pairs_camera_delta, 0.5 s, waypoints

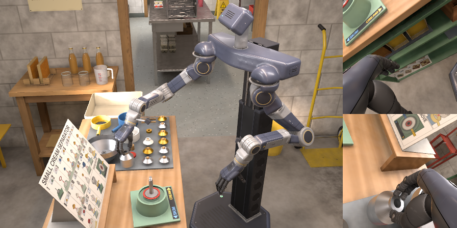R -231 186 1718, 2 87 49, -68 37 -64, 25, tips 15 26 124, 24 66 126, 6 66 125, -10 43 56, -22 42 51. L 276 325 1567, 25 81 53, 96 -29 0, 96, tips 15 12 123, 21 -106 124, 4 -106 125, -13 -107 122, -28 -104 102. Base. Camera 1093, -2 -87 -49

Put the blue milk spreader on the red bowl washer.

R: position x=+0 y=+4 z=+4 rotation rx=+0.4 ry=-1.6 rz=+2.9 grip=-15 thumb thumb_x=+2 thumb_y=+19 thumb_z=-6 index index_x=-2 index_y=-10 index_z=-3 middle middle_x=+0 middle_y=-9 middle_z=-4 ring ring_x=+0 ring_y=-1 ring_z=+0 little little_x=+0 little_y=+0 little_z=+0 | L: position x=+0 y=+0 z=+0 | base forward=+0 left=+0 turn_left=+0.0
